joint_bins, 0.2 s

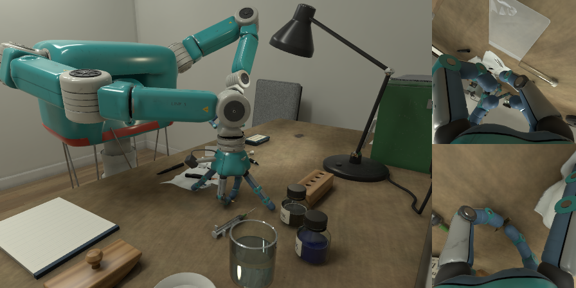R joints 86 16 -69 46 81 -86 -57, 586 -60 -1, -1 0 -100, -23 97 0, 7, tips 0 -10 111, 95 0 109, 0 10 111, -96 0 109. L joints 125 76 -147 137 -126 0 -152, 359 191 65, 20 -64 -74, -22 71 -67, 6, tips 0 0 123, 20 0 91, 0 -19 91, -19 0 91. Torso joints 310. Camera 930 -500 315, -63 72 -31, 75 66 -1

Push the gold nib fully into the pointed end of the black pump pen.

128 128 128 127 128 128 128 15 128 129 128 128 128 128 128 126 128 128 128 128 128 128 128 128 128 128 128 12 128 128 128 128 128 128 128 128 128 128 128 128 128
